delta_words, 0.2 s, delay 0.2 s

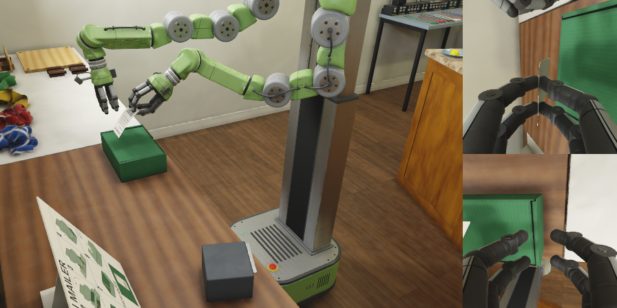R -426 643 1433, 18 98 -10, -47 18 87, 26, tips 19 -21 147, 18 21 147, -18 21 146, -18 -20 146. L -308 594 1324, -75 59 -31, 52 81 28, 0, tips 18 4 146, 18 -7 147, -18 -7 146, -18 4 146. Base. Camera 800, 2 50 87, 100 -3 0

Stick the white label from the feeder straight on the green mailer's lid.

R left 3 down 2 away 1 tipaway 0 close 1t500501500i500499500m500499500r500500500 L left 3 down 1 away 2 tipaway 0t500488494i500518491m500516491r500486493 B500499500
